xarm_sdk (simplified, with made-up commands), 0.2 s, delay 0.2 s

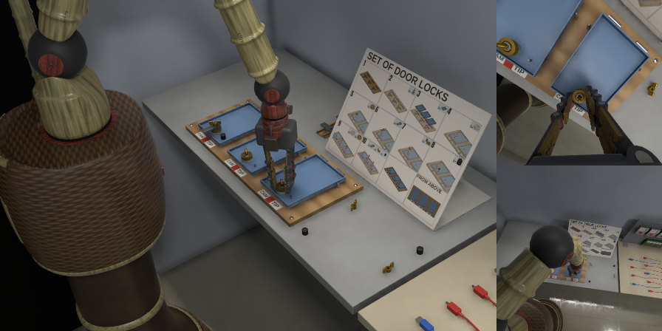R 476 -154 874, 0 0 -100, 80 -60 0, 29. Base. Camera 86 -1443 1959, 19 77 -61, 95 -31 -10
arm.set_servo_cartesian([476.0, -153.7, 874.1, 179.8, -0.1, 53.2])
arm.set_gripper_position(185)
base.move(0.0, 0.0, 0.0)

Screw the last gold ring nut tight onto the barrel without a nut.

arm.set_servo_cartesian([475.8, -154.6, 873.5, 179.9, -0.1, 52.7])
arm.set_gripper_position(251)
